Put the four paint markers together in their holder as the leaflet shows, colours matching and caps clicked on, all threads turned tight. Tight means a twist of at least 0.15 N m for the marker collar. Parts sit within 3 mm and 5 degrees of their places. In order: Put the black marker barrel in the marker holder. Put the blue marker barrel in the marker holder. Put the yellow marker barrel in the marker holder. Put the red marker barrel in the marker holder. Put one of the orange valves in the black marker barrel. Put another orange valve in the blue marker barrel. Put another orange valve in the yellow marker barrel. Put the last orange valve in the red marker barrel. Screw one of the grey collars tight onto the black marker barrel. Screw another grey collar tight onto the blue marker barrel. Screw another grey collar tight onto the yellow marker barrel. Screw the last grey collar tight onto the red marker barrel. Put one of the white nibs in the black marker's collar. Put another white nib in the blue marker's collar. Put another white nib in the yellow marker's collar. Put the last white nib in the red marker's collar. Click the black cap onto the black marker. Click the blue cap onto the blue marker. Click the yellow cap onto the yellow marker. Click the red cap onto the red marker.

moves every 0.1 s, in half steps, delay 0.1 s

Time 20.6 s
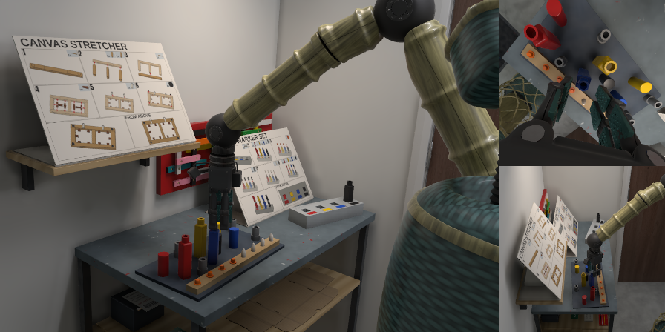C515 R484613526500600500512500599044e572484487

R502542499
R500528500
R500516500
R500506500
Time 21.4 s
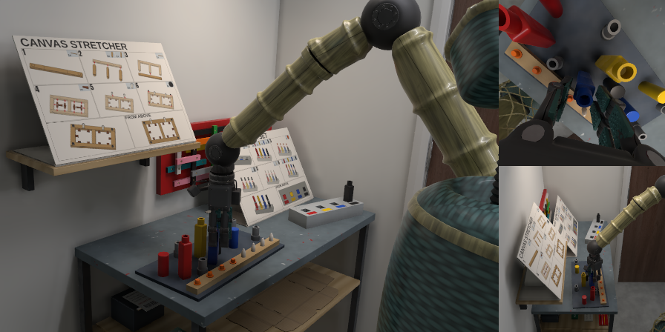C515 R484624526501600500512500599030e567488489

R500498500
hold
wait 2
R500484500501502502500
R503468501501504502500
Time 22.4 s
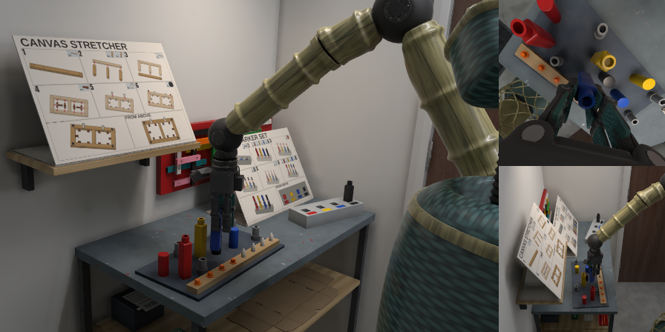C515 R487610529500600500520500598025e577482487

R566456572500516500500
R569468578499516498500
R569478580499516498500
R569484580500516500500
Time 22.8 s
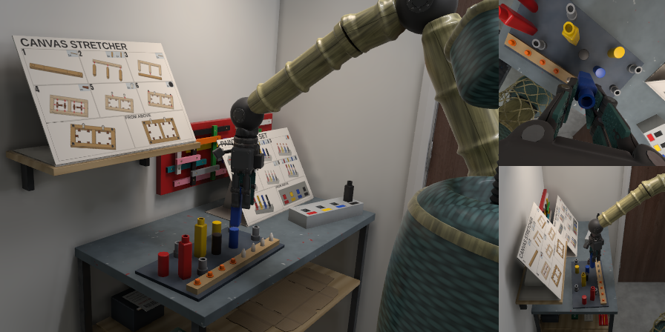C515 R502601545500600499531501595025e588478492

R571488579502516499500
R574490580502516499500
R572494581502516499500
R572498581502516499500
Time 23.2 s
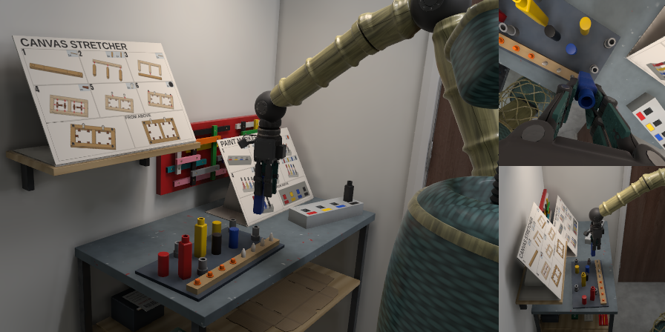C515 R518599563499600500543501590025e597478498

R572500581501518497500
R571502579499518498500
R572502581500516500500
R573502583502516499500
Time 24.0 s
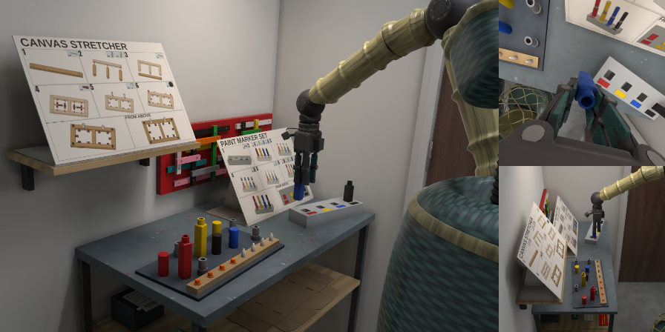C515 R550600598500600500564501577025e611482514

R572502581502516499500
R571502579500516500500
R571502579500516500500
R569504580502516499500
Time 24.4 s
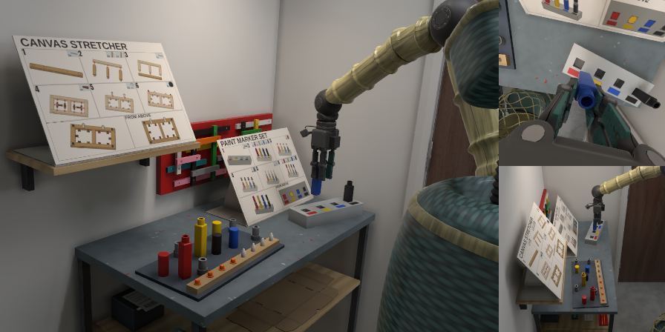C515 R566600615499600499573501569025e617487523

R564508573502516499500
R556516563501514497500
R540526544502510499500
R521534526502508499500
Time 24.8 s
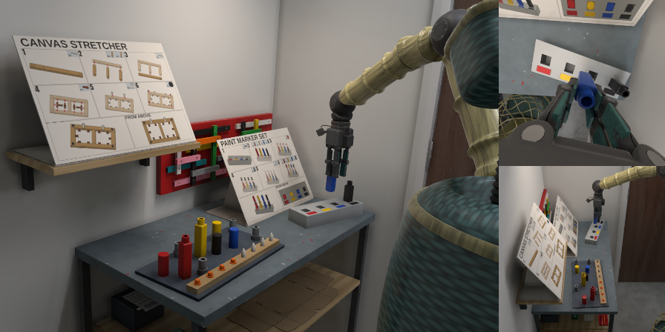C515 R580603630500600499580500560025e620493531

R510530509
R502520499
R498510496
hold
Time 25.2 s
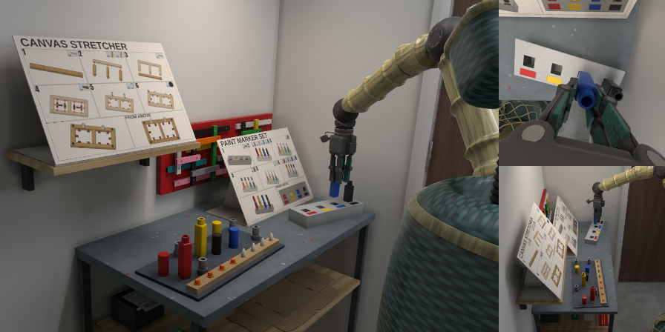C515 R582609632500600500581500558025e620495533

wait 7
R499498498
hold
hold
R504506494
R507516491
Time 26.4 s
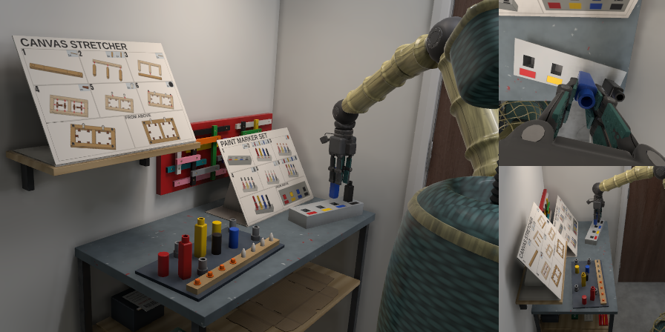C515 R582609632500600500581500558025e620495533

R505532491
R500546496
R499548498
R500540500
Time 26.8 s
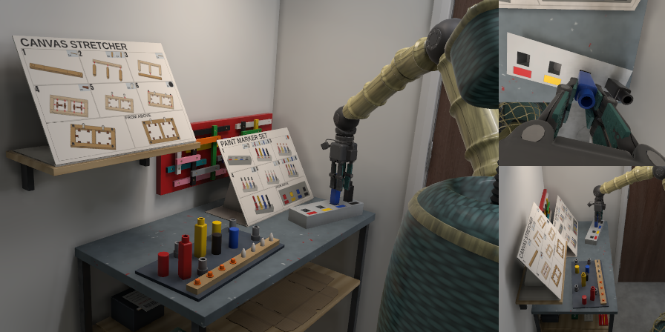C515 R583616631500600500581500558025e619496535

R501526497
R499516498
R499506498
hold
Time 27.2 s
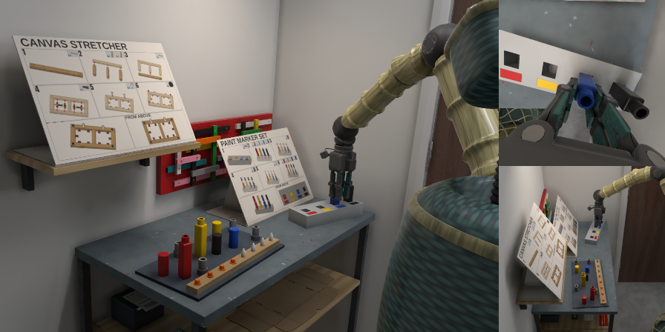C515 R583623631500600500581500558025e618498537

hold
hold
R500498500500500500516
hold
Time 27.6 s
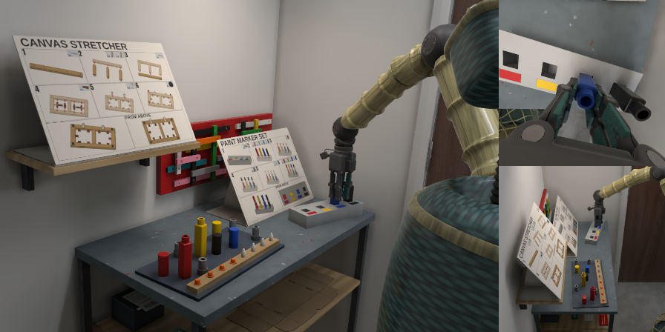C515 R583623631500600500581500558027e618499538

hold
R499500498
R499492498
R499478498
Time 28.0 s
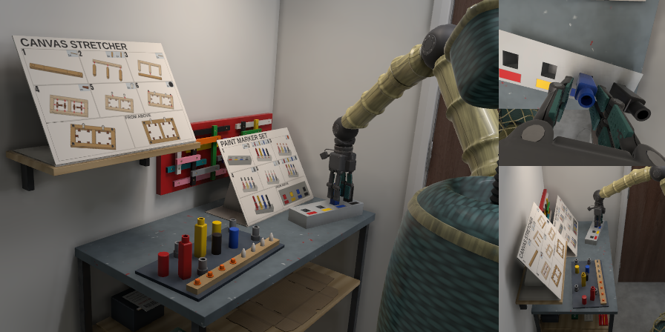C515 R583623631500600500581500558041e619498537

R499454498500498500500
R499430498
R491424493500496500500
R476434479500492500500
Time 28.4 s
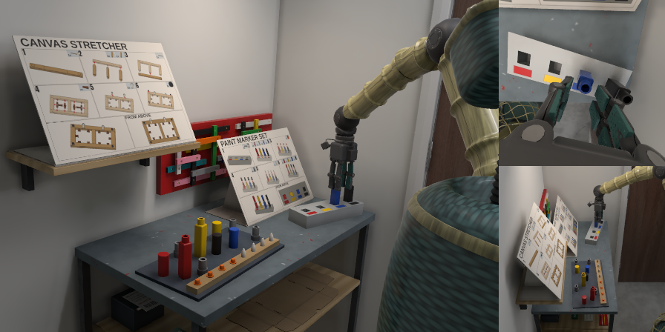C515 R583610630500600500580500560041e620494532

R456456462499488498500
R435476442499486498500
R422490430500484500500
R419494427500484500500
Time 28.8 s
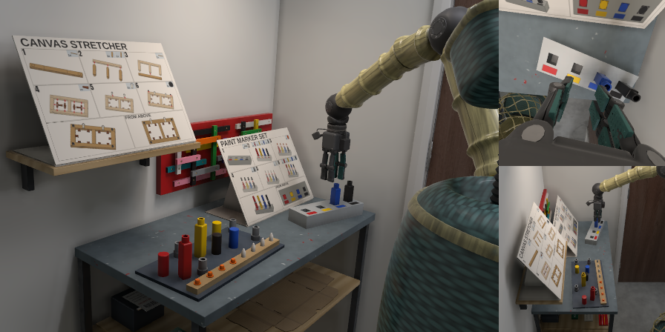C515 R570604619501600500574499567041e616488525

R419494427498484501500
R419496427498484501500
R419496427500482500503
R419496427500482500500
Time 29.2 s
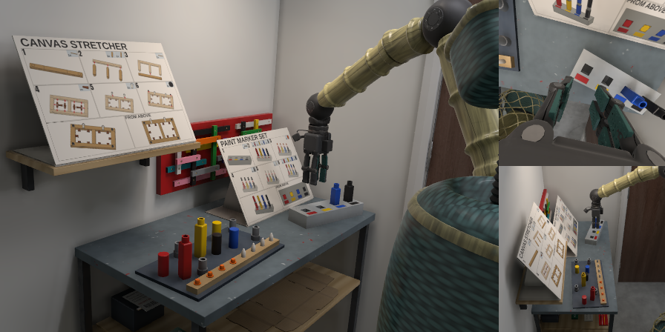C515 R552603604501600500565499576043e608485517

R419496427498484501500
R419496429499484503500
R419496429499484503500
R420494427498484501500
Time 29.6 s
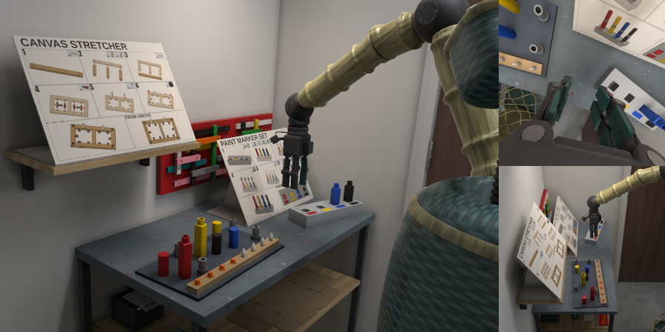C515 R534602588500600500555500584044e600483510

R419494427500482500500
R419496429500482500500
R419496429498484501500
R419496427498484501500
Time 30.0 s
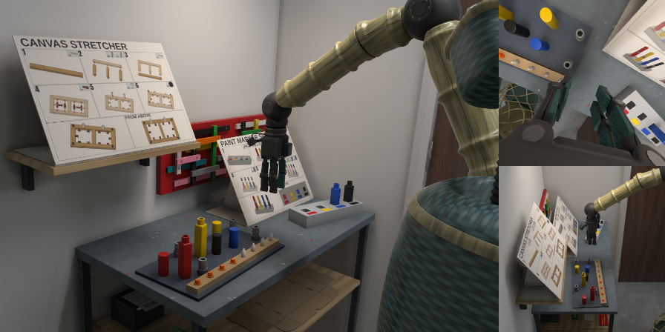C515 R516601573501600500544500590044e592482503

R419496427499484503500
R419496427501484502500
R419496429500484500500
R419498427498484501500
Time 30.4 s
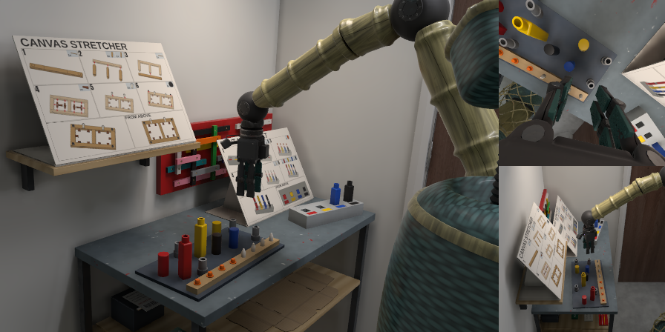C515 R500600559500600501534499594044e585482499

R419498427498482501500
R421496429498482501500
R423500432501484502500
R429508438501486502500
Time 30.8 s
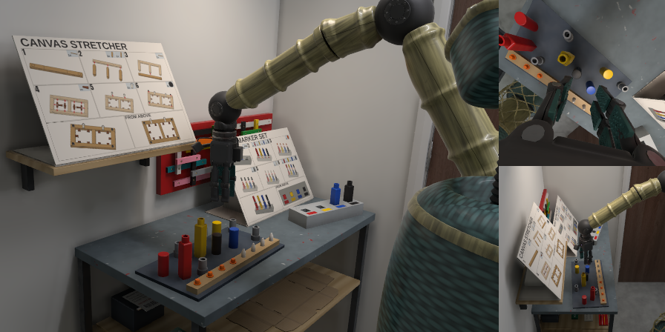C515 R480600542500600500520500598044e573485492

R445518451498488501500
R466532471498492501500
R484534487
R495526493501498502500
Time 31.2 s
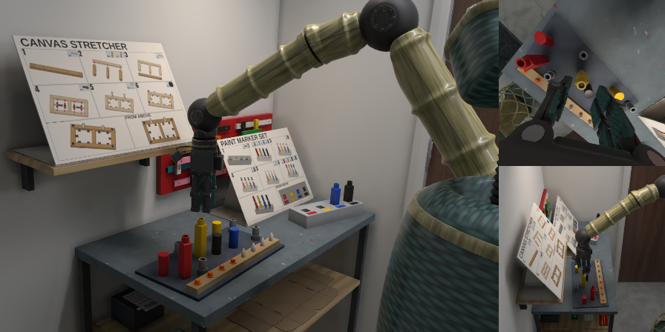C515 R472606535500600500514500599044e566489491

R499514498
R500506500
hold
hold
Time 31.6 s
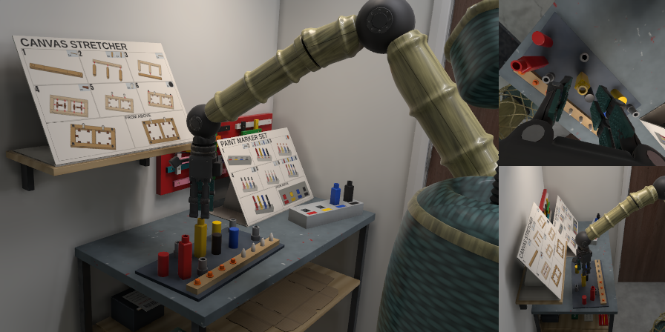C515 R471608535500600500513500599044e566490491

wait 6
R501500502
hold
hold
hold
R500502500500506500500
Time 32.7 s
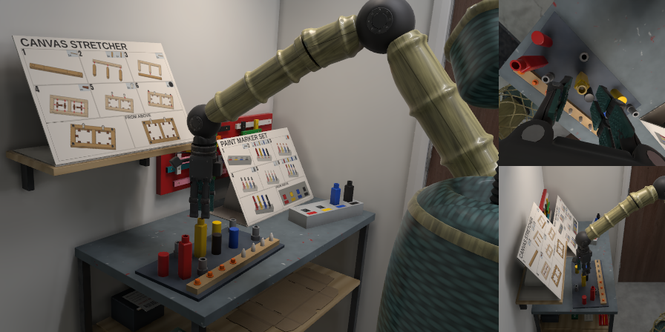C515 R472608535500600500513500599044e566490491

R500504500500512500500
R500504500500518500500
R500504500500524500500
R500506500500526500500
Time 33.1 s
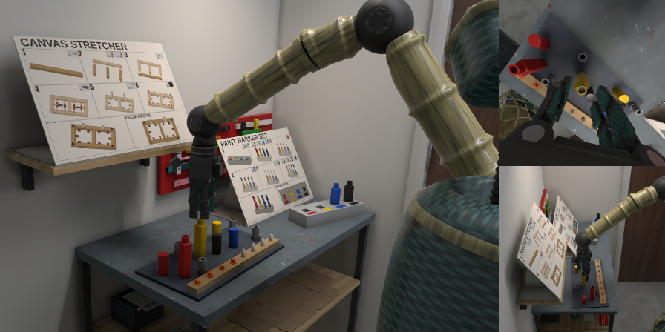C515 R472608535500600500521500598044e565490490

R498508501500526500500
R498510501500526500500
R500514500500522500500
R500524500500516500500
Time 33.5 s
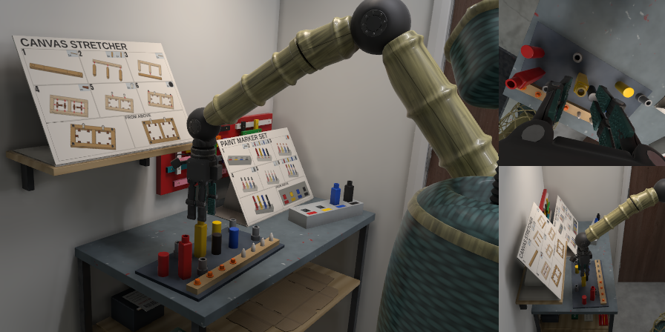C515 R471611535500600500542500591044e561491486

R500534500500510500500
R500544500500506500500
R500546500
R500536500
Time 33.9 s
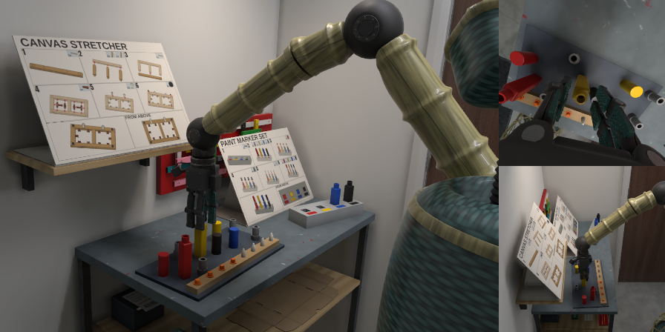C515 R471619535500600500548500588044e557494487

R500524500
hold
R501502497
R501500497500500500471
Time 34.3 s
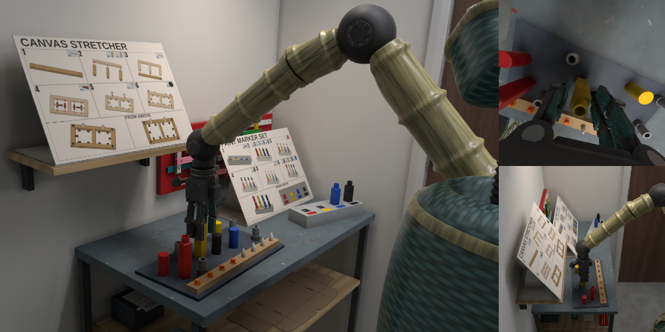C515 R471623535500600500548500588044e556495487

R500500500
hold
hold
hold
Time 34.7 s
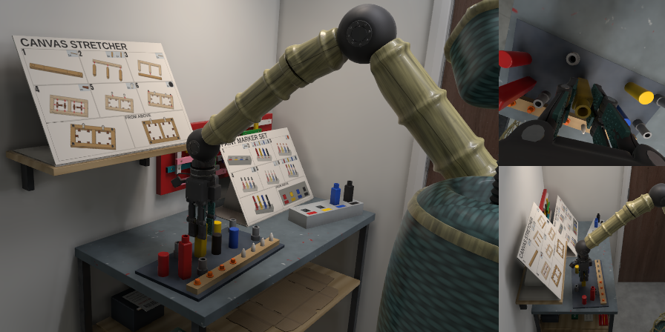C515 R471623535500600500548500588025e556495488

hold
R499484498
R500466500500502500500
R503436503500506500500
R511416511500508500500
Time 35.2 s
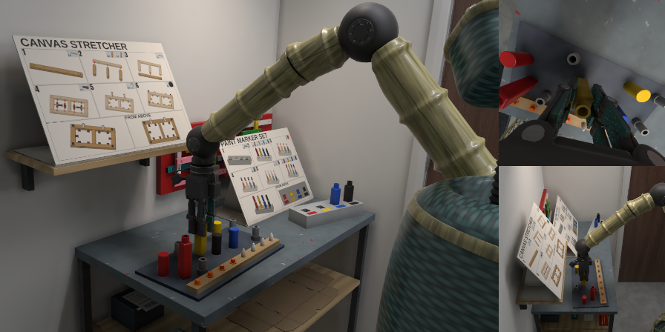C515 R471618535500600500549500587025e559492486

R528416527500508500500
R547432546500508500500
R564456562499510498500
R574478571499510498500
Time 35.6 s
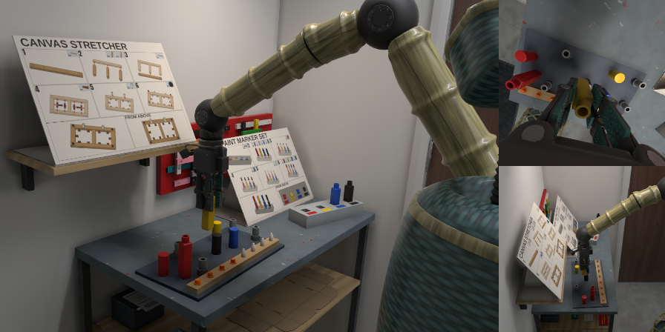C515 R477603541499600500554500584025e566487485

R576492575500510500500
R579498576502510499500
R579500578502510499500
R577500577500510500500
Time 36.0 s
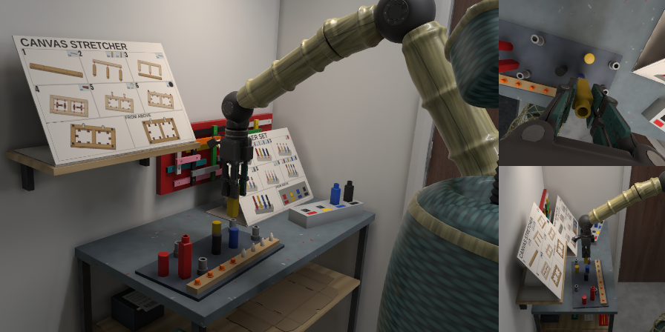C515 R496600559500600500561500579025e579483494

R579500576499510498500
R579500576501510497500
R579500576502508499500
R579500576502508499500
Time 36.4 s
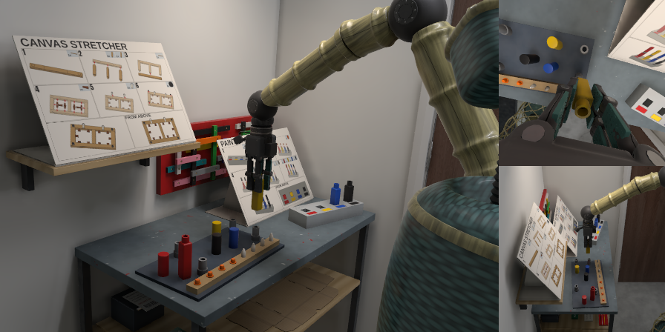C515 R514600576500600500566500575025e588483503

R579500576500510500500
R577500577500510500500
R579500576502510499500
R579498576502510499500
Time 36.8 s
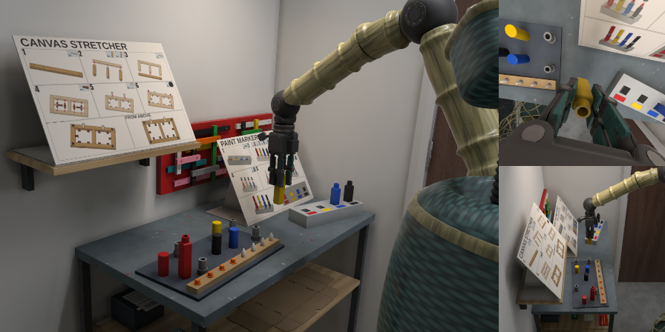C515 R529601590499600499571501571025e595484509

R576498575502510499500
R576498575499510498500
R579500576499510498500
R577500577502510499500
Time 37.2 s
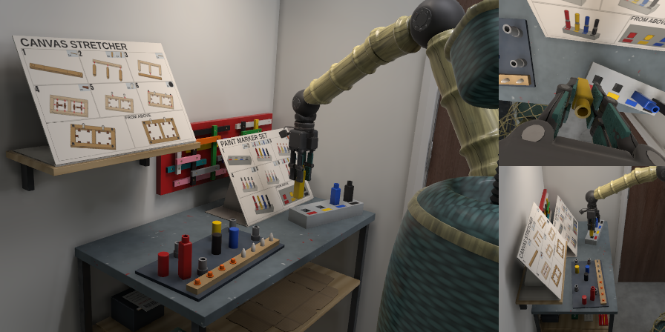C515 R548600609500600499577501564025e605487520

R571506568502508499500
R563514559502508499500
R543526543502506499500
R525534524500504500500
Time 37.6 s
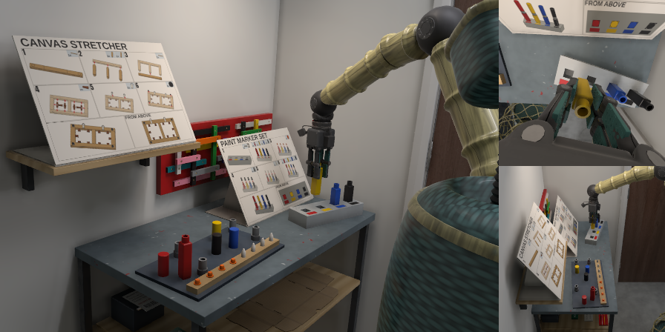C515 R564603623500600500581500559025e611491527

R510532509
R503522501
R499508498502500499500
hold
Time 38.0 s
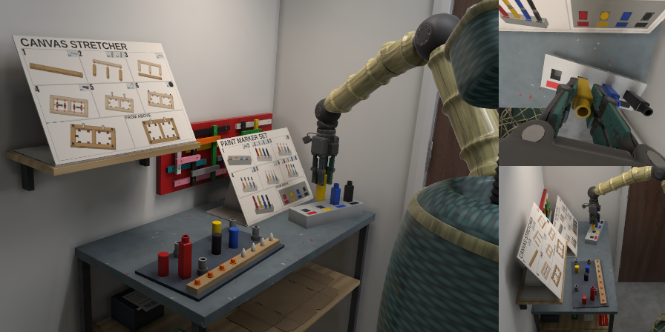C515 R566609625500600500581500558025e610493530

hold
hold
hold
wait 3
R502508495
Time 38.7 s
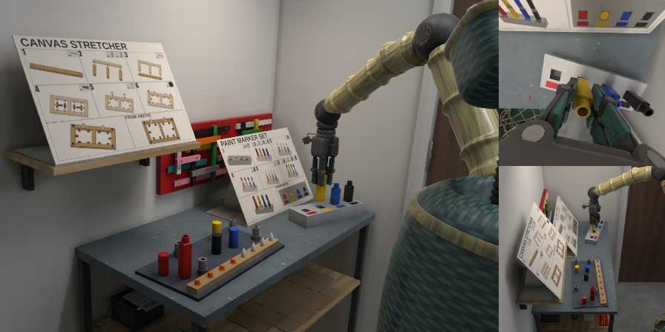C515 R566609625500600500581500558025e610493530

R505518491
R504534494
R501546497
R499548498
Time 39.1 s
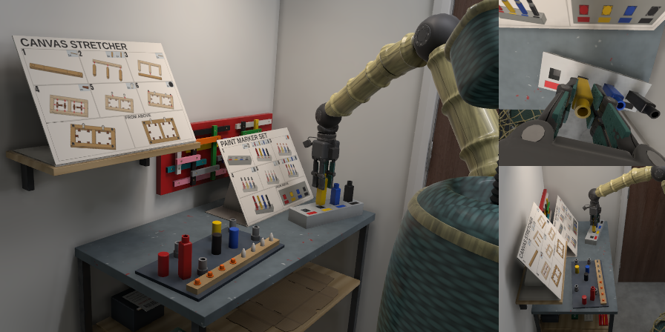C515 R566615624500600500581500558025e610495532

R499542498
R499526498502500499500
R499514498
R499506498
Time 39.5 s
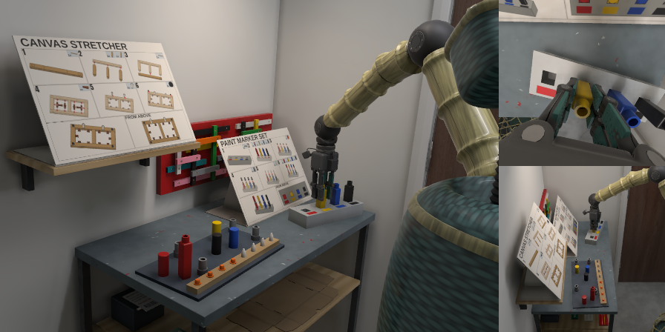C515 R566623624500600500581499558025e608497534

hold
hold
R500500500500500500516
hold
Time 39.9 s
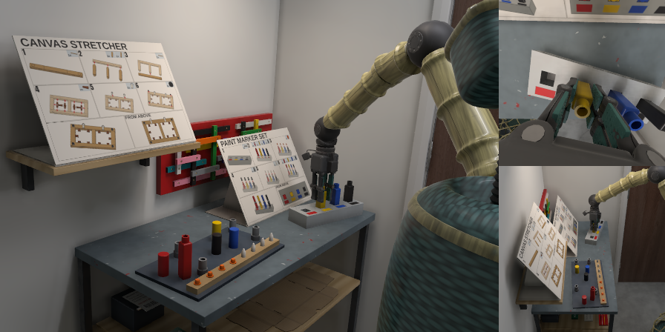C515 R566623624500600501581499558026e608497534

hold
hold
R499496498
R499482498
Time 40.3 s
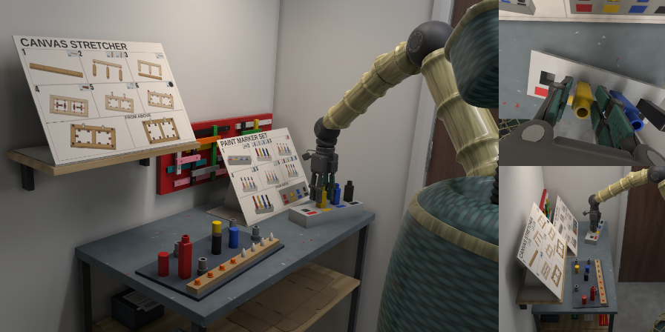C515 R566623624501600501581499558041e608497534

R500464500
R499440498
R495422493
R483426479
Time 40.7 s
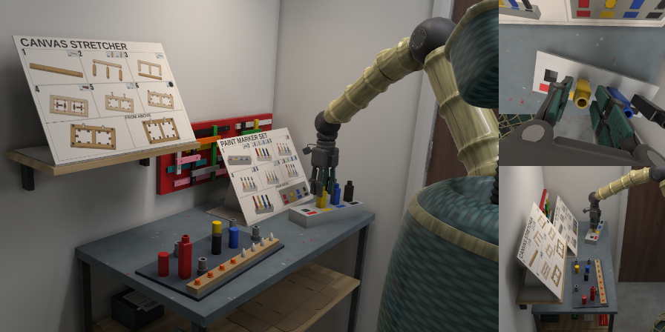C515 R566614624500600501581499558042e610493529

R466446460
R446472438
R433488421500498500500
R426494414
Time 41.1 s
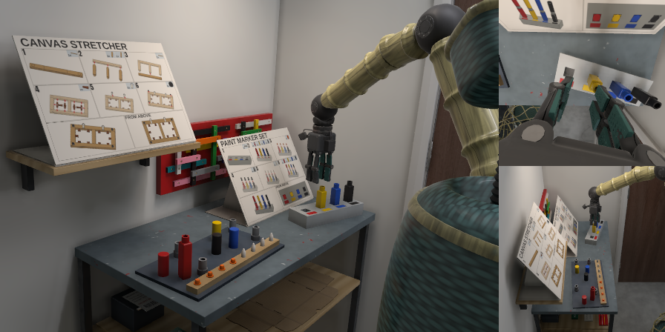C515 R558604614500600501581499558042e605487519

R427494411498498501500
R427494411
R428496413498498501503
R426496414
